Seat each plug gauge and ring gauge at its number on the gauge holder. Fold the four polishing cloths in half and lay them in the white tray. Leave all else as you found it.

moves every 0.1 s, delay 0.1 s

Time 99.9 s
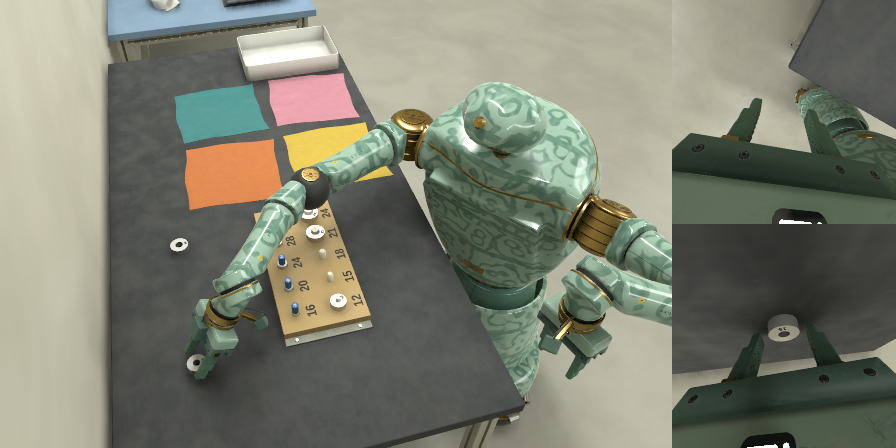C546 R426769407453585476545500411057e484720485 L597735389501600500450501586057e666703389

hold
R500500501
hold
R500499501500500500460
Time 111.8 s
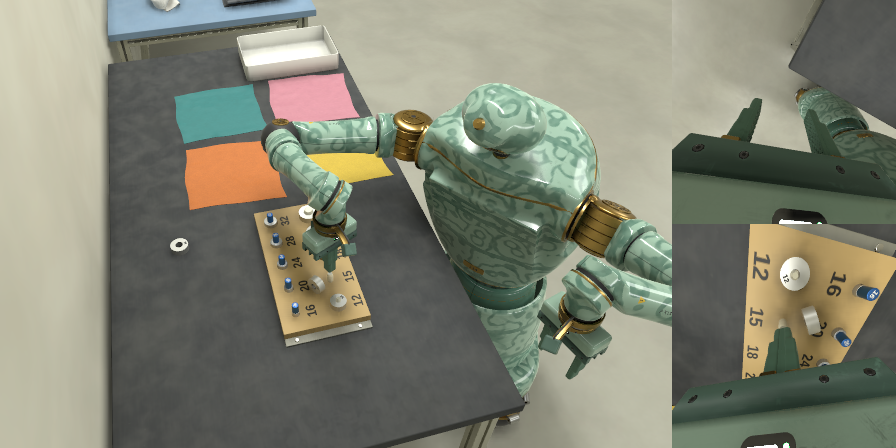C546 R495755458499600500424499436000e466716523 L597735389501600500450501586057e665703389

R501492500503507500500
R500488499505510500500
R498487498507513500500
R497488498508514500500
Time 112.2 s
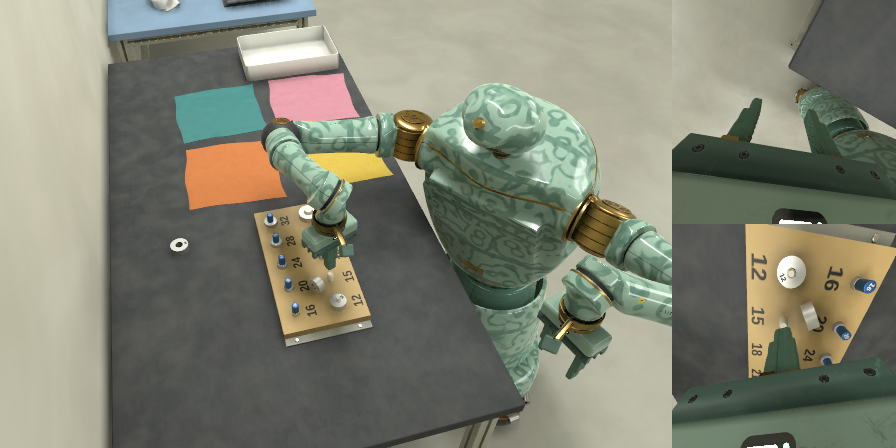C546 R495753458500600504418502443000e467713521 L597735389501600500450501586057e665703389

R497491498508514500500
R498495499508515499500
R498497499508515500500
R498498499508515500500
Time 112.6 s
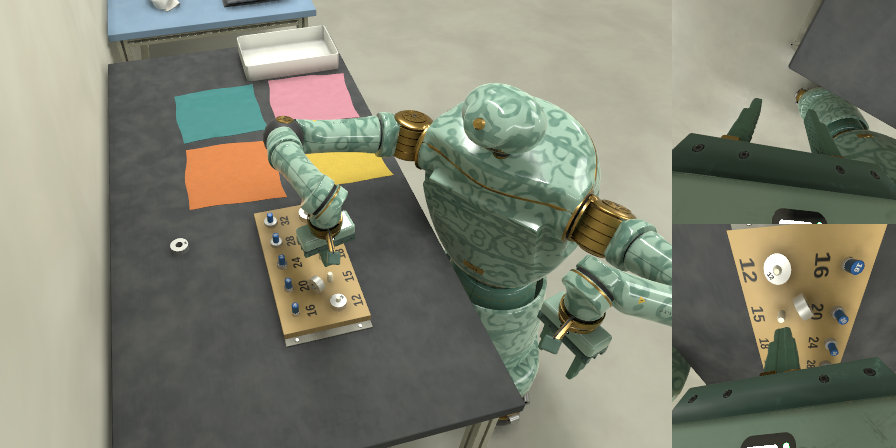C546 R494749457503599516408508462000e469709516 L597735389501600500450501586057e665703389

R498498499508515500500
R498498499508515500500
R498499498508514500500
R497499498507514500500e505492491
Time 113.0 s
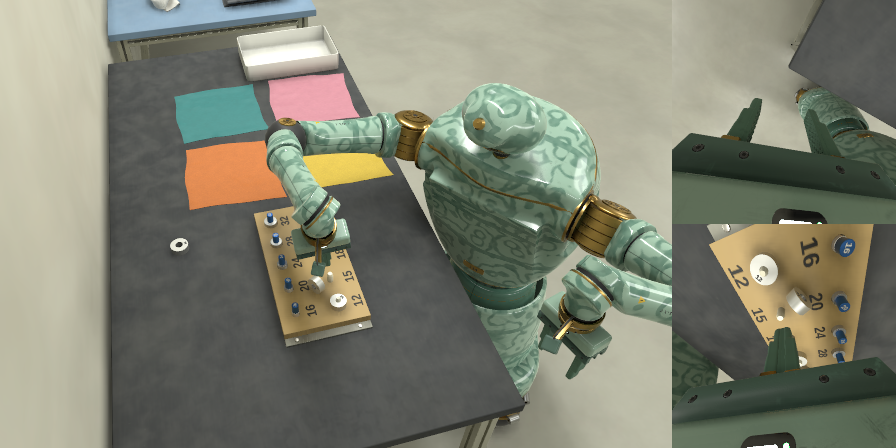C546 R492748457507596526402512484000e471707511 L597735389501600500450501586057e665703389

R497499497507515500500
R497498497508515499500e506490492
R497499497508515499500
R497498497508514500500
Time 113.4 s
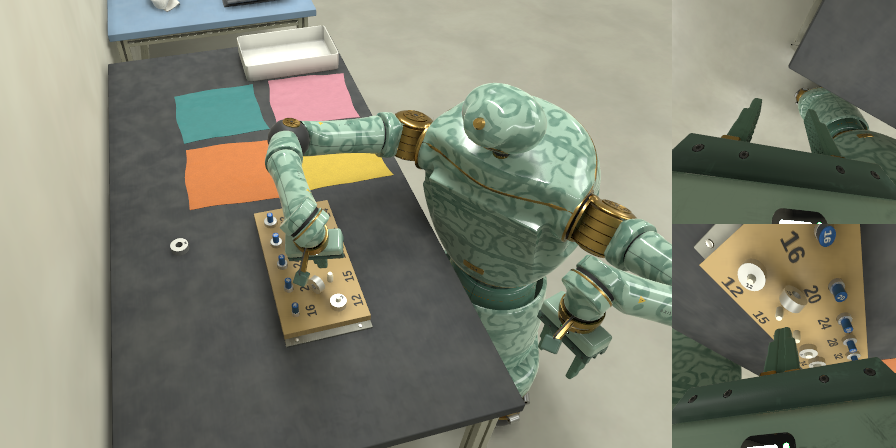C546 R491748455515592535401513507000e473704508 L597735389501600500450501586057e665703389

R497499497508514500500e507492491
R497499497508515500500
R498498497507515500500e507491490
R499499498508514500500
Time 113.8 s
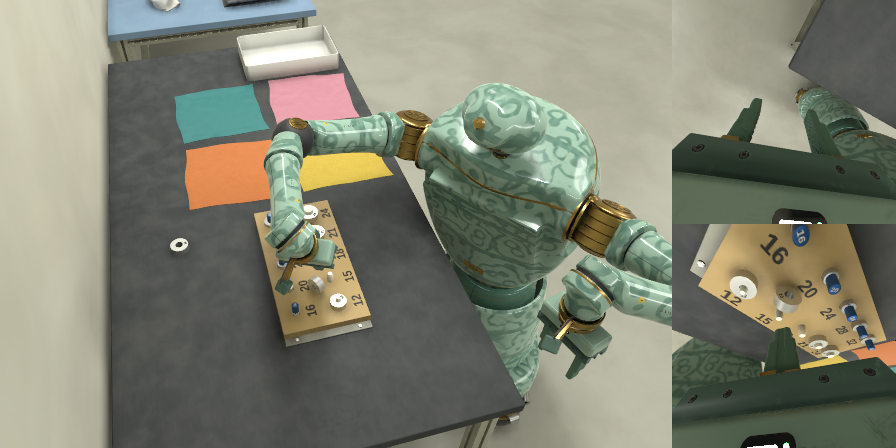C546 R490748454523588541405511529000e475701504 L597735389501600500450501586057e665703389

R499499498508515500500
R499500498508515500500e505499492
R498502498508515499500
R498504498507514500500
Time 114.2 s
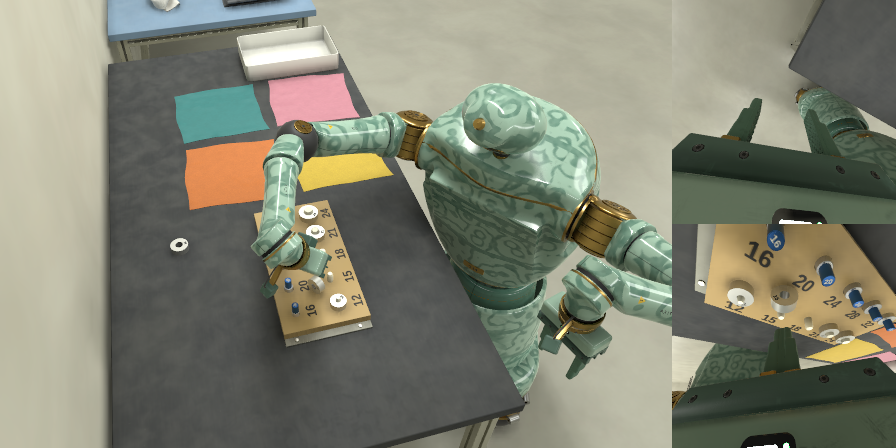C546 R489748453533583545414507550000e478699500 L597735389501600500450501586057e665703389

R498507499507513500500
R499505500506511500500
R500504500504508500500
R501502500503505500500
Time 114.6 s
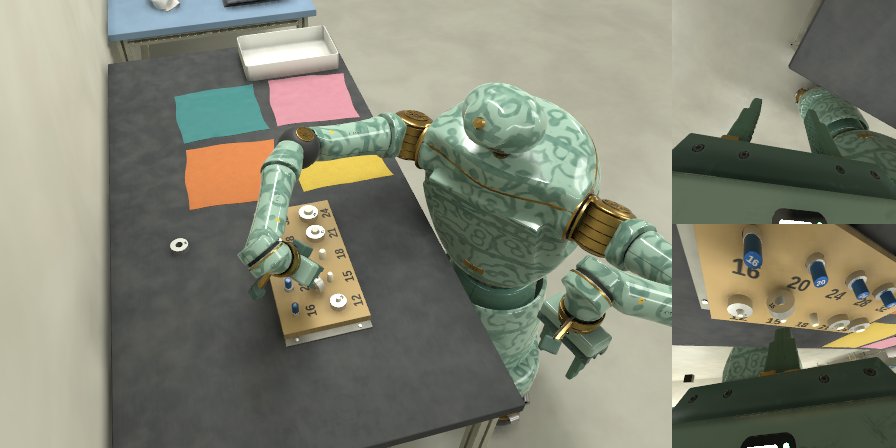C546 R488750452542578546425501566000e478702498 L597735389501600500450501586057e665703389

hold
hold
hold
R500500501500500500540
R500500501500500500540
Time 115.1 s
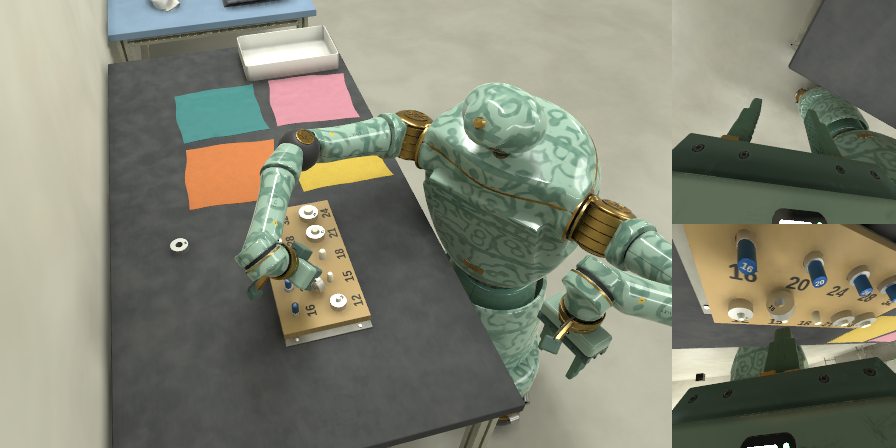C546 R488751452545576547428500569000e478703497 L597735389501600500450501586057e665703389

R500500501500500500540
R501499501499500500540
R501499500499500500540
R500499500500500500540
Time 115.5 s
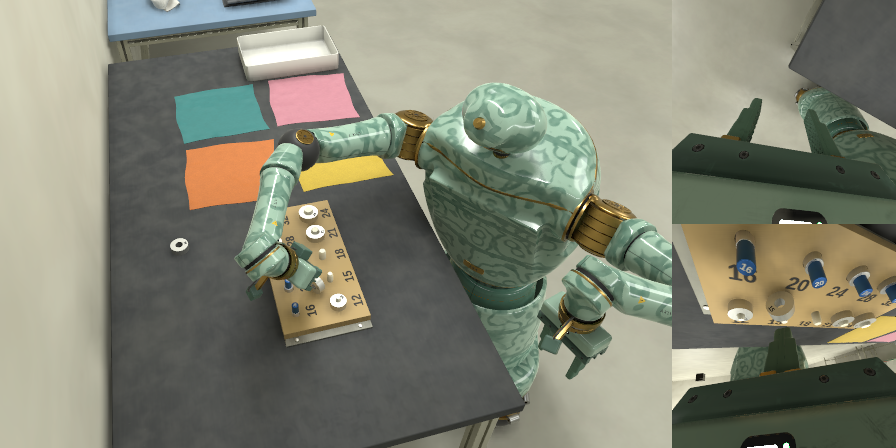C546 R488751452545577546428500569000e478703498 L597735389501600500450501586057e665703389

R500499500500500500532
hold
hold
hold
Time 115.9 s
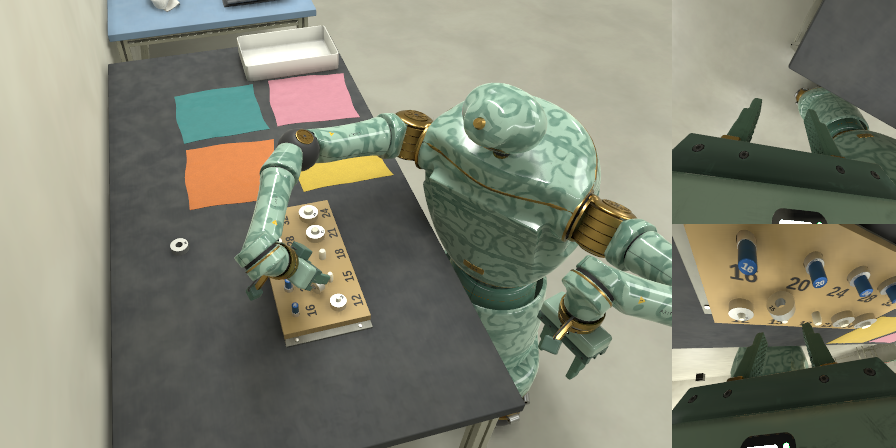C546 R488751452545577546428500569048e478703497 L597735389501600500450501586057e665703389

R500501501
R500502501
R500506502
R500510502
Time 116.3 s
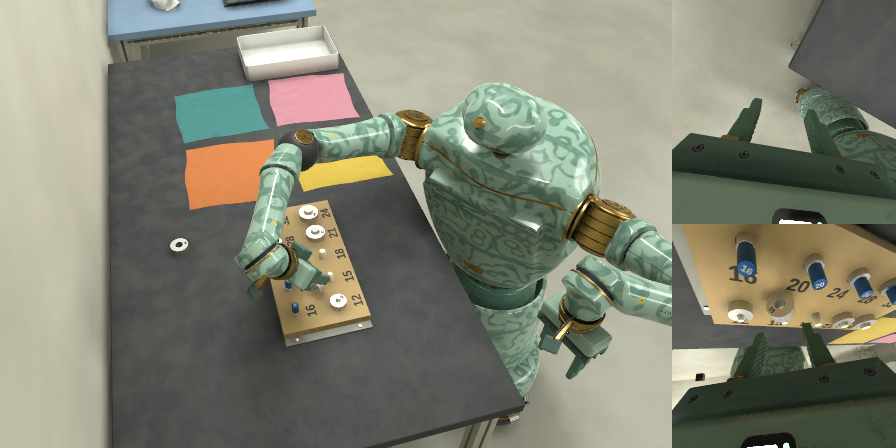C546 R488751452545577546428500569048e478703498 L597735389501600500450501586057e665703389

R500514502
R500516501
R501517501
R501515500
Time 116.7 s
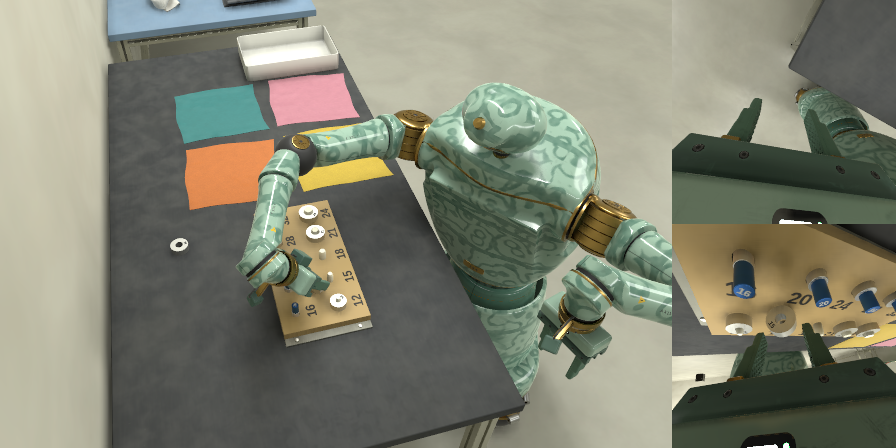C546 R488758452545577546428500569048e476707498 L597735389501600500450501586057e665703389

R500512500
R500507500
R500504501
hold
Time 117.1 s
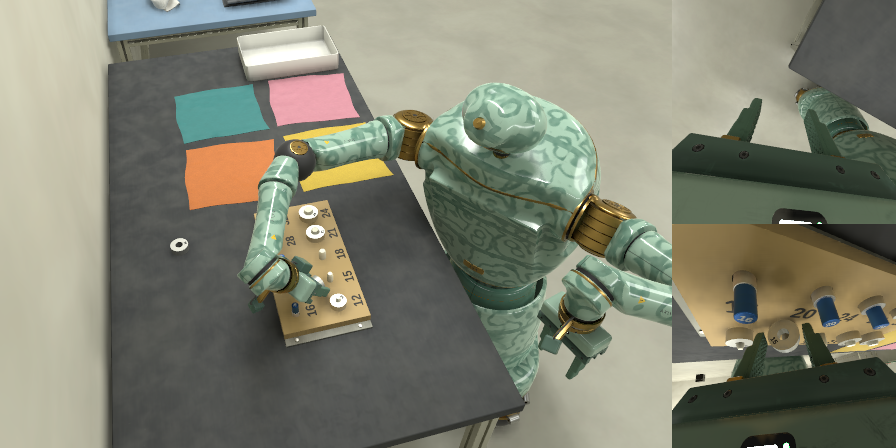C546 R488762452545577546428500569048e476711498 L597735389501600500450501586057e665703389

hold
hold
R501499500500500500460
R501499500500500500460
R500499500500500500460
